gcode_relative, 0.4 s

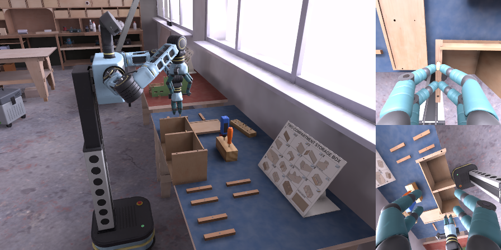R 373 -372 1321, 6 3 -100, -94 34 -4, 60, tips 19 -38 131, 19 38 131, -19 38 131, -19 -39 131. L 419 -61 1073, 0 0 -100, -1 -100 0, 3, tips 19 9 131, 19 -11 131, -19 -6 130, -19 6 130. Base. Camera 101 -1610 1735, 22 88 -43, 97 -25 -1

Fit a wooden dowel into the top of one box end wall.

T1 G91 G1 X0.0 Y0.0 Z0.0 A0.0 B0.0 C0.0 S59.4
T2 G91 G1 X0.0 Y0.6 Z-6.4 A0.0 B0.0 C0.0 S0.0
T2 M100 (thumb) 0.0 -1.5 -0.4
